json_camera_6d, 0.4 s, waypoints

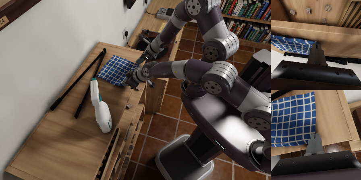R 21 -168 980, -53 34 78, 38 -72 58, 1. L -55 -36 887, -55 23 80, -44 74 -51, 2. Camera 1032, -1 -58 -82
{"right": {"position": [0.021, -0.168, 0.980], "rotation": [-0.755, -0.604, -0.254, 0.384, -0.722, 0.576], "gripper": 0.001}, "left": {"position": [-0.055, -0.036, 0.887], "rotation": [0.706, 0.639, 0.307, -0.441, 0.735, -0.515], "gripper": 0.002}}

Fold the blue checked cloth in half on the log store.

{"right": {"position": [0.040, -0.150, 0.960], "rotation": [-0.773, -0.595, -0.220, 0.357, -0.694, 0.625], "gripper": 0.002}, "left": {"position": [-0.031, -0.014, 0.865], "rotation": [0.728, 0.626, 0.279, -0.435, 0.737, -0.517], "gripper": 0.001}}
